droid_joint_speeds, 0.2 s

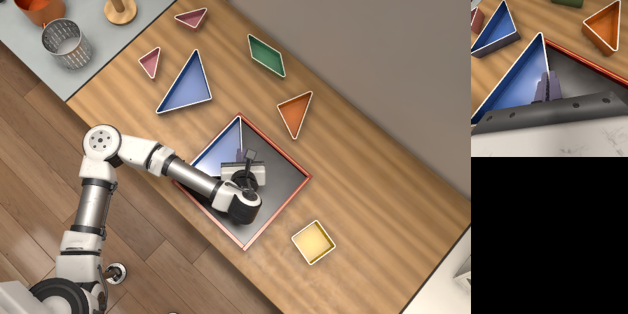R joints -40 84 91 120 138 113 -111, 758 -37 73, 55 47 -69, 66 -75 1, 3. Torso joints 530. Base. Camera 544 -194 1149, 18 15 -97, 63 -77 0

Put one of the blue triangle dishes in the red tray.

[0.01, 0.00, 0.01, -0.01, 0.00, 0.01, 0.00, 1.00, 0.000, 0.000, 0.000, 0.00]
